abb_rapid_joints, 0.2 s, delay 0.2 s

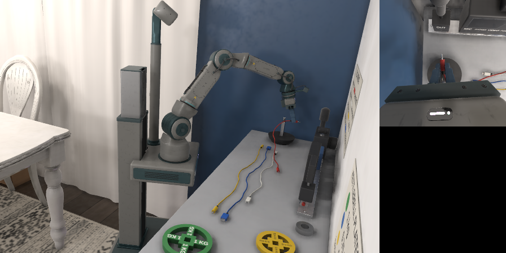R joints -37 31 -22 80 1 55 30, 651 193 132, 32 -8 -95, -21 -98 1, 11. Torso joints 378. Base. Camera 231 -1399 599, -7 94 -33, 99 10 6
MoveAbsJ [-36.8,30.7,-22.3,79.9,1.1,55.3,30.4], vmax, fine, tool0;
g_MoveTo 10.8;
Set_torso [377.8];
Set_base [0.0,0.0,0.0];

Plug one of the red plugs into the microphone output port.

MoveAbsJ [-34.2,41.7,-22.7,72.0,3.3,53.4,36.8], vmax, fine, tool0;
g_MoveTo 0.0;
